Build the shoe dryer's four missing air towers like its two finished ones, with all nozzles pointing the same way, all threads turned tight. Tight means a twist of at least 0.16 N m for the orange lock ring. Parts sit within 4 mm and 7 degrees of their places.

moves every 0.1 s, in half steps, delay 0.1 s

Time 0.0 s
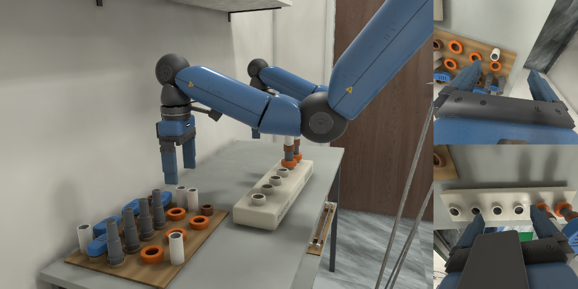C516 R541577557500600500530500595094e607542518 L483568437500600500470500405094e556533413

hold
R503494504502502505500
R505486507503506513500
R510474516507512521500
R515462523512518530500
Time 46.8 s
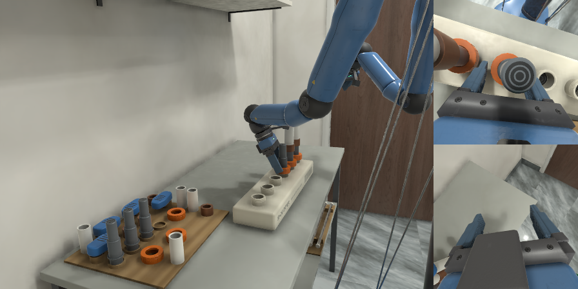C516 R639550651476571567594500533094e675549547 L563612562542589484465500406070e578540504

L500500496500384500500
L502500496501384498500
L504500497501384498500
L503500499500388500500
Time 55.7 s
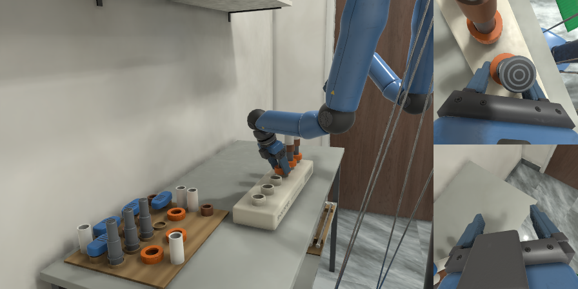C516 R639550651476571567594500533094e675549547 L563613561541589521547500412060e586547485

hold
hold
hold
hold
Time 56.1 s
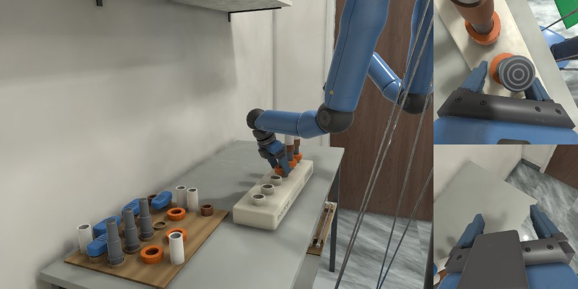C516 R639550651476571567594500533094e675549547 L563612561541589520545500411070e586547485

L498482499
L496462496500496500500
L483450480500486500500
L469444464500474500500
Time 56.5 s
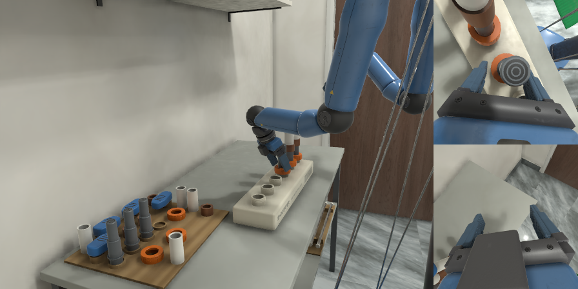C516 R639550651477571567594500533094e675549547 L563608561541589521545500411070e587548485

L449450450500462500500
L431460437500454500500
L419472433500452500500
L415482433500454500500
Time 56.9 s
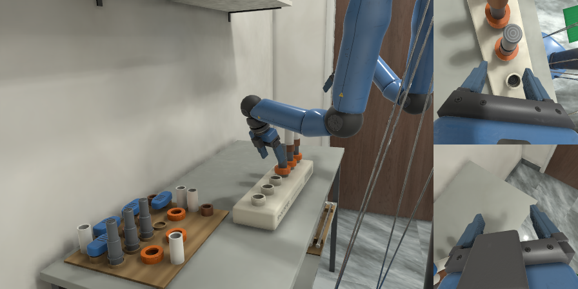C516 R639550651476571567594500533094e675549547 L552598550534589531567500426070e590549477

L410490433498456499500
L408496434498458499500
L407498436499460502500
L407498436499462502471
